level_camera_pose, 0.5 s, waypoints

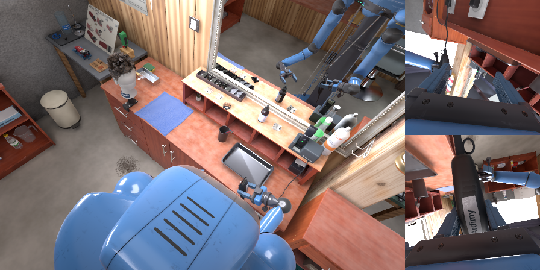R 295 1130 427, -76 39 52, -57 -1 -82, 51. L 86 1287 540, 100 -2 -3, 3 13 99, 94. Base. Camera 2095, 6 83 56, 100 -7 0
R574782357424539552443499418051 L522822385600498497503513599094 B500500500

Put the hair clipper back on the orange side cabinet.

R574782357424539552443500418042 L521822385 B499476500
